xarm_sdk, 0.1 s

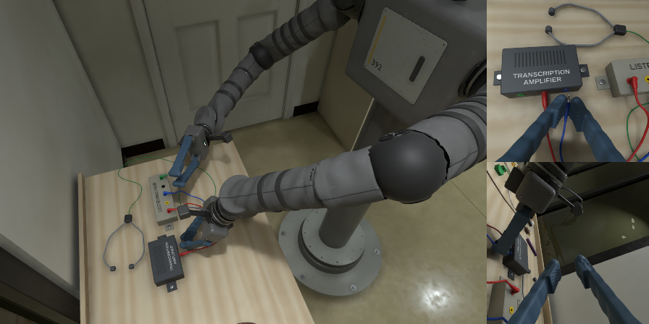R 662 -81 139, 65 75 11, 4 -18 98, 22. L 698 36 18, 54 -23 -81, -39 -92 0, 5. Camera 723 413 784, -28 -56 -78, -89 45 0
right.set_servo_cartesian([661.8, -81.2, 139.5, 83.5, -8.7, 139.9])
right.set_gripper_position(151)
left.set_servo_cartesian([697.5, 35.8, 18.2, 179.9, -35.7, -22.8])
left.set_gripper_position(32)

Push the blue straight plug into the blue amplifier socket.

right.set_servo_cartesian([661.9, -81.0, 139.5, 83.5, -8.7, 139.9])
left.set_servo_cartesian([696.1, 35.5, 24.4, 179.9, -35.7, -16.2])
left.set_gripper_position(0)
